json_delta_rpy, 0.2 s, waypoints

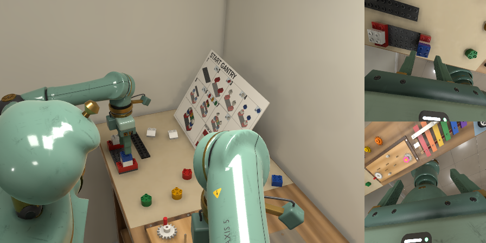R 403 -83 319, 0 0 -100, 0 -100 0, 110. L 234 551 101, 2 0 -100, 31 -95 0, 43. Base. Camera 304 -441 821, 9 84 -54, 99 -10 1

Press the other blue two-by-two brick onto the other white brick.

{"right": {"position": {"x": -0.1, "y": -0.5, "z": -0.3}}, "left": {"position": {"x": 52.9, "y": -62.3, "z": 29.0}, "rotation": {"roll": 1.5, "pitch": -4.3, "yaw": 10.5}}, "base": {"forward": 0.2, "left": -0.3, "turn_left": 0.0}}
